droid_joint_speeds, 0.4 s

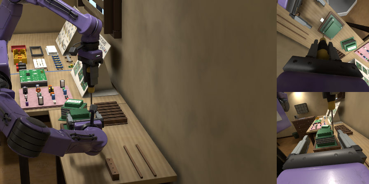R joints 81 76 68 122 22 -52 68, 378 -99 922, 2 100 0, 100 -2 0, 94. L joints 158 -5 42 93 10 -80 94, 424 -25 1039, 0 0 -100, -43 90 0, 33. Torso joints 677. Base. Camera 120 -1618 1591, 28 90 -35, 96 -29 2

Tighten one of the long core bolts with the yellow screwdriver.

[0.00, 0.00, 0.00, 0.00, 0.00, 0.00, 0.00, 0.00, -0.34, 0.32, 0.41, 0.03, -0.54, -0.18, -1.31, 1.00, 0.001, 0.000, 0.000, 0.000]
